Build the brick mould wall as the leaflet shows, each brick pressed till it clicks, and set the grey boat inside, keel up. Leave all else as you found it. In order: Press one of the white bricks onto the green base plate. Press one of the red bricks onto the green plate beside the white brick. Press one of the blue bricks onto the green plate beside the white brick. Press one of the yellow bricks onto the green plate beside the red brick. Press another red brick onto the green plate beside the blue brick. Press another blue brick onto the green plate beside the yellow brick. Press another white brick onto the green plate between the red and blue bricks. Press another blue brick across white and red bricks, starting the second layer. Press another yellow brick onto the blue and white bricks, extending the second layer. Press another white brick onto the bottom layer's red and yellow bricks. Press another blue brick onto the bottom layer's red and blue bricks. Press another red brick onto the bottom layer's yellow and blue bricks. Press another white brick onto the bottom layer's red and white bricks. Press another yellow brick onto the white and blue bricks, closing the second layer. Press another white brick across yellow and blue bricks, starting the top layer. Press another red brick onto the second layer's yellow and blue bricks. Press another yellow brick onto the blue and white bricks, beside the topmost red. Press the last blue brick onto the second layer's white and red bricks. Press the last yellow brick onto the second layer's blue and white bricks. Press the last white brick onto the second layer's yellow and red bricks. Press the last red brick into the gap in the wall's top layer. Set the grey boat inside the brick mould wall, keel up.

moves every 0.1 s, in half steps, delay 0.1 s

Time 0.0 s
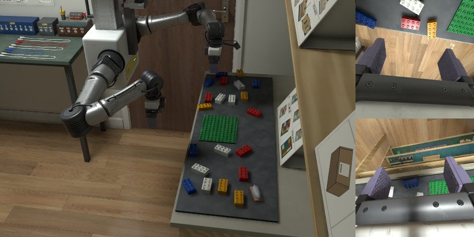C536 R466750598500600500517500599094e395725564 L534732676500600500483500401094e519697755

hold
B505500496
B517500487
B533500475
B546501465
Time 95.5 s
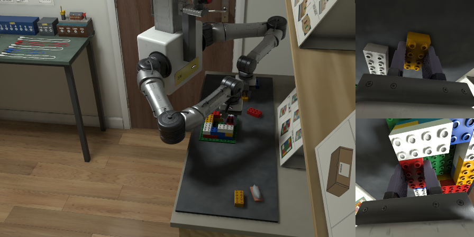C536 R547767612501600500402501518030e484732560 L572778681500600500600500490030e619716746

hold
R500516500
R500506500500500500510
R500504500500500500508
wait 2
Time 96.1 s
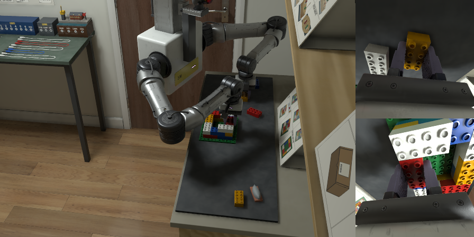C536 R547767612501600500402501518030e484732560 L572778681500600501600500490030e619716746

hold
R500500500
R500498500 L500498500
R500490500 L500488500e498486499
R500482500 L500476500e500478504
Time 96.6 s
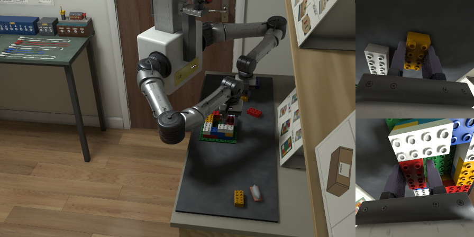C536 R547767612500600500402500518038e484732560 L572778681500600501600500490030e619716746

R500472500 L501458498e498470506
R499468494499500502507 L499444494
R501474477 L492436479
R499484452 L483438459500502500500
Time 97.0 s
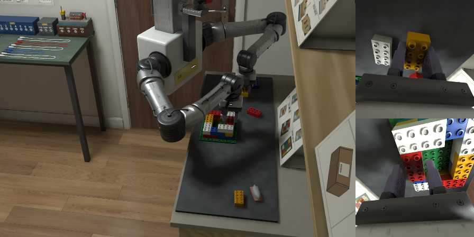C536 R547762611500600500402500518038e485729560 L572769680500600500600500491030e618710746

R498492421 L472452432500504500500
R497498396500498500500 L461466412500504500500e484470398
R496500382 L457482400500504500500e479480387
R499500379500498500500 L457494395498506499500e473492386
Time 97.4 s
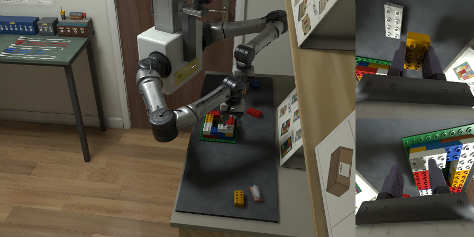C536 R546759596500600500402500518045e476728557 L566758667500600501599500488030e616702731

R499500379500496500500 L457502395497506501500e464500388
R500502377 L457502395499504502500
R498500376498498499500 L458502398500504500500
R498500376498498499500 L460504406498504499500
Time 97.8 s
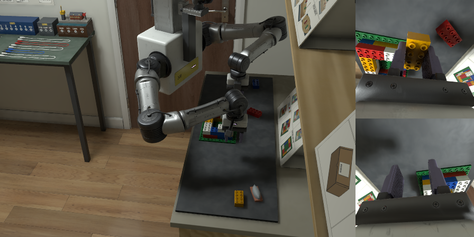C536 R546759569500600501401499516045e466727556 L557758645500600501599500485030e608701707

R498500376498498499500e498490499 L471508430498504499500
R500502380498498499500e507488500 L482512453
R501506378498498499500 L493512477
R500512380498496499500 L500508493
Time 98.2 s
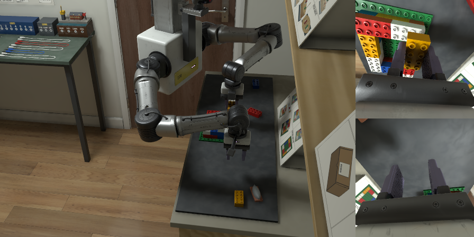C536 R545759542500600501401500514045e465726556 L550759629500600501598500482030e600703692

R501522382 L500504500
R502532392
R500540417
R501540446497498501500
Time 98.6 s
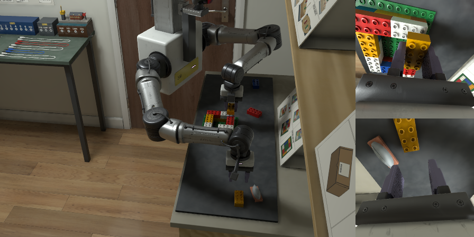C536 R544764517500600501401500512045e473726557 L549760628501600500598500482030e600704691

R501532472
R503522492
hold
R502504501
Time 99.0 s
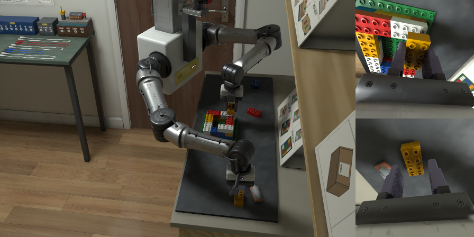C536 R544770510500600500401500511045e478728558 L549760628500600500598500482030e600704691

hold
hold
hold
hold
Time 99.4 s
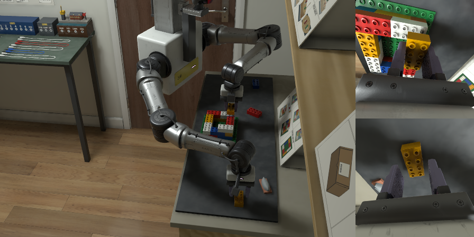C536 R544771510500600500401500511045e478728558 L549760628500600500598500482030e600704691

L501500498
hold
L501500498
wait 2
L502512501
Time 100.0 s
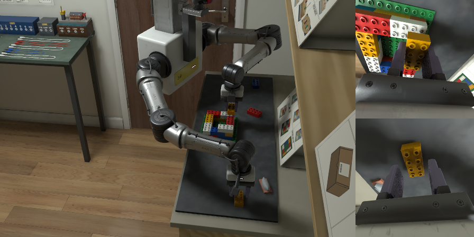C536 R544771510500600500401500511045e478728558 L550760628500600500598500482030e600704691

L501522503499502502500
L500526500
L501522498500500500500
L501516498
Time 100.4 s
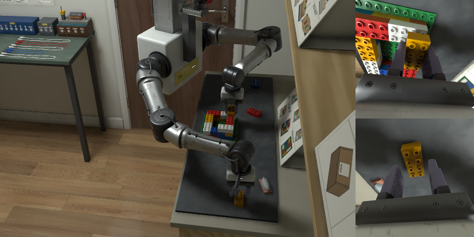C536 R544771510500600500401500511045e478729558 L550764628500600500598500481030e600706691

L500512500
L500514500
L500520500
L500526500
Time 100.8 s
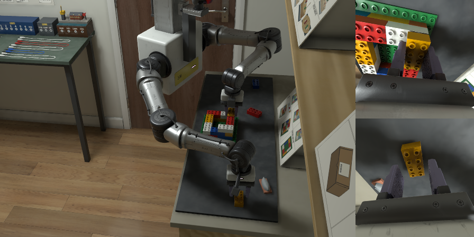C536 R544771510500600500401500511045e478728558 L550766627500600500598500482030e600708691

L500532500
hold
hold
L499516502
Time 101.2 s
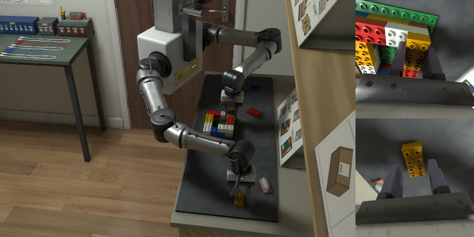C536 R545771510500600500401500511045e478728558 L550767627500600500598500482030e600708691

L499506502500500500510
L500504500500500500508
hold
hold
